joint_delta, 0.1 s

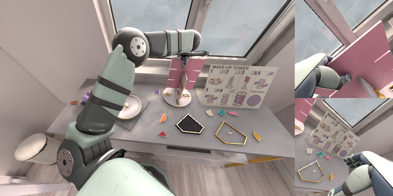R joints 162 44 57 105 77 -22 -34, 463 -249 387, 0 0 -100, 100 0 0, 81, tips 13 -10 103, 18 89 104, 3 90 105, -11 90 102. L joints 134 4 33 65 47 -20 7, 680 160 285, 14 -15 -98, -86 -51 -5, 1, tips 14 -38 102, 19 -50 103, 3 -52 106, -11 -53 103. Torso joints 674. Base. Head 34 50. Camera 118 42 623, 53 36 -77, 56 -83 0

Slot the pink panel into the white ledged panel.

R500500500501500500500500 L484511504531488539519499t502486493i498508497m500501500r500501500 B500500500
